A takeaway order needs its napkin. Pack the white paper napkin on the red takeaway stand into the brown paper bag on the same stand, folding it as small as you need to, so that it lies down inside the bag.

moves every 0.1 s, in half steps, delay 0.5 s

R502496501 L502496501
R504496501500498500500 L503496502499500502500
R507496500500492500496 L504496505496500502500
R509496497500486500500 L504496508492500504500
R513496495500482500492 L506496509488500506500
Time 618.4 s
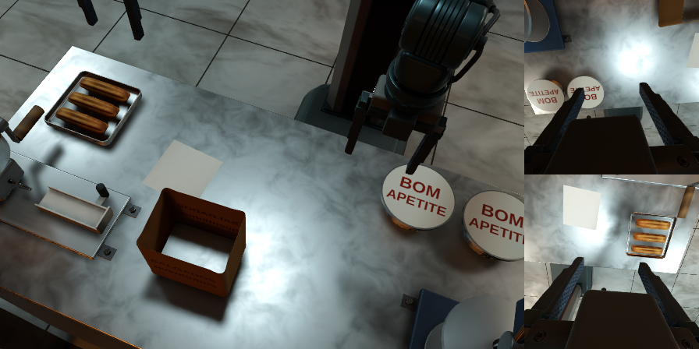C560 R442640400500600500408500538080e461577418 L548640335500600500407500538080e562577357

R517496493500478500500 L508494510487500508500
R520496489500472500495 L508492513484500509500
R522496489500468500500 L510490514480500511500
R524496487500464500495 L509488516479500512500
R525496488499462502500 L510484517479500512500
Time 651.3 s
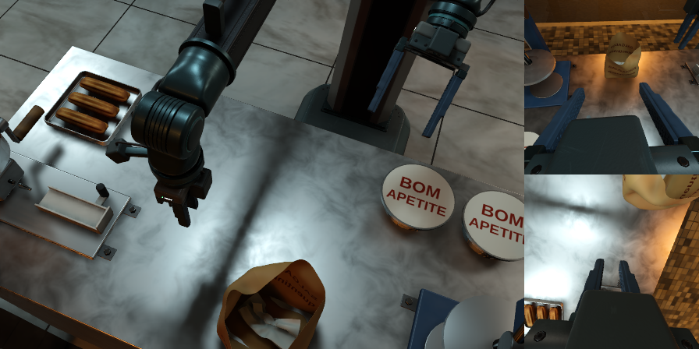C560 R476667325498600501468500405022e488604347 L558640351459557429410489543080e597604417

hold
hold
hold
hold
hold
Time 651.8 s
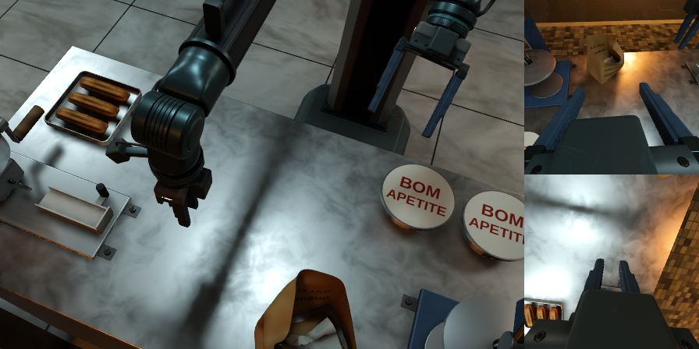C560 R476667325498600501468500405022e488604347 L558640351459557429410489543080e597604417

hold
hold
hold
hold
hold
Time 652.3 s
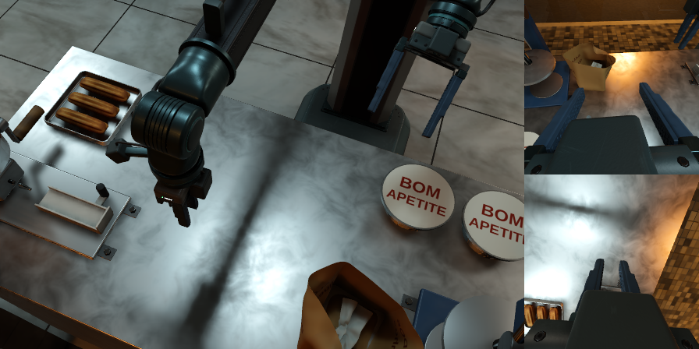C560 R476667325498600501468500405022e488604347 L558640351459557429410489543080e597604417

hold
hold
hold
hold
hold
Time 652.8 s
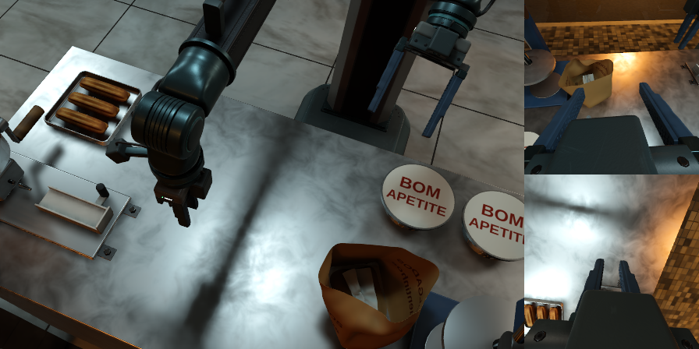C560 R476667325498600501468500405022e488604347 L558640351459557429410489543080e597604417

hold
hold
hold
hold
hold
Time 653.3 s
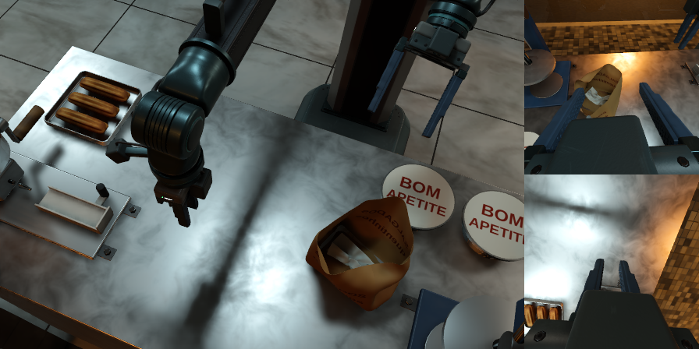C560 R476667325498600501468500405022e488604347 L558640351459557429410489543080e597604417

hold
hold
hold
hold
hold
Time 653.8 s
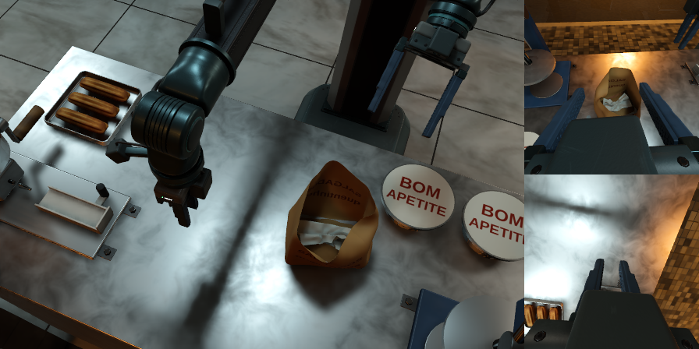C560 R476667325498600501468500405022e488604347 L558640351459557429410489543080e597604417

hold
hold
hold
hold
hold
